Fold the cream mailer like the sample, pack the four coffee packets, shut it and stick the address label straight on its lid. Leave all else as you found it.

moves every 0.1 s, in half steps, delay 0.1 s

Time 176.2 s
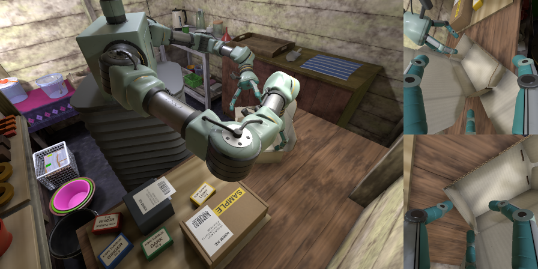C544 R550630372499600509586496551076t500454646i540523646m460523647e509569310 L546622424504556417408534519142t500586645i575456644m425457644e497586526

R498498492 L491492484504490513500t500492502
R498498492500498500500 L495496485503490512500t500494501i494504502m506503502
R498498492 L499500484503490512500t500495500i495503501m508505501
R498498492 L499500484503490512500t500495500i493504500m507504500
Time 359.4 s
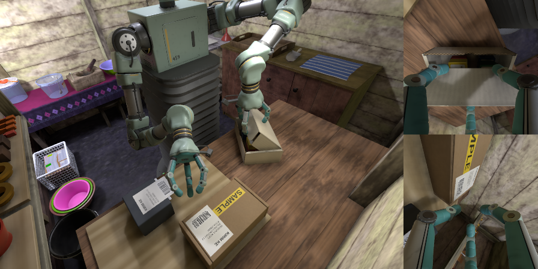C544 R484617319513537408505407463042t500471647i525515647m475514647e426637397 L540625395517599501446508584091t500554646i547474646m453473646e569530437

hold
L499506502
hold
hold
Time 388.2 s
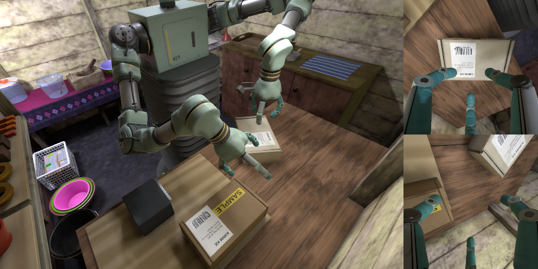C544 R529615338559581503581441504123t500431647i560535647m440535647e439604360 L551610392500600500446500584063t500540646i534480647m466480646e581527451

Ri505503500 L517460516
hold
hold
hold
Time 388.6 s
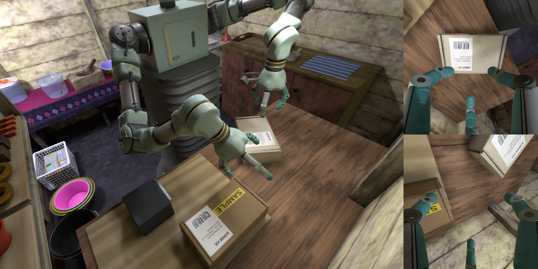C544 R529615338559581503581441504135t500425647i565538647m435538647e439604360 L553605394500600500446500584072t500544646i538478646m462478646e582524454

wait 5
R497496503 L501498504
hold
hold
hold
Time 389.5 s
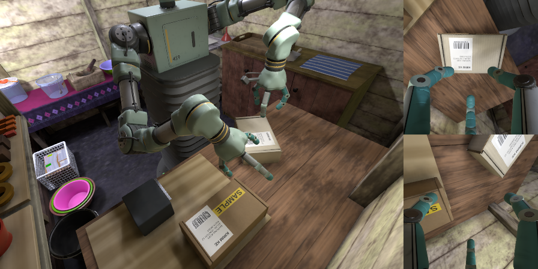C544 R529615338559581502581441504135t500425647i565538647m435538647e439604360 L553605394500600500446500584072t500544646i538478646m462478646e582524455

hold
hold
hold
hold
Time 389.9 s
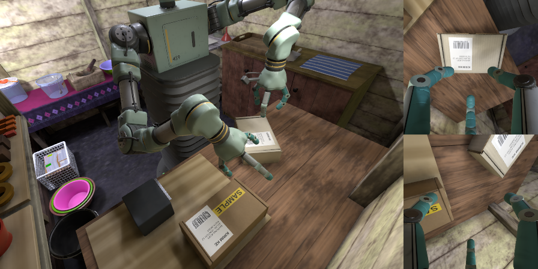C544 R529615338559581503581441504135t500425647i565538647m435538647e439604360 L553605394500600500446500584072t500544646i538478646m462478646e582524455

hold
hold
hold
hold
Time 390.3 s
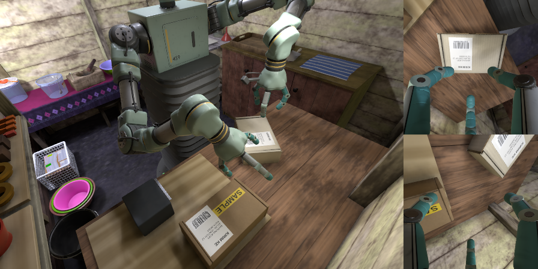C544 R529615338559581503581441504135t500425647i565538647m435538647e439604360 L553605394500600500446500584072t500544646i538478646m462478646e582524455

done
